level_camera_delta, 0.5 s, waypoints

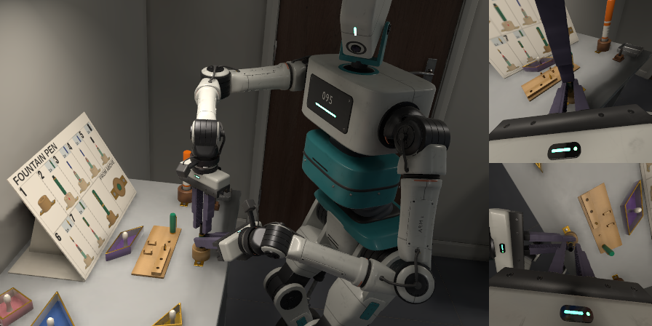R -58 682 973, 0 100 0, -77 0 64, 22. L -56 729 973, -67 47 58, 66 0 76, 15. Camera 782, 3 45 89, 100 -7 0

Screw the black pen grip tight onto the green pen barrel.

R500500500500383500500 L500500500500500500486
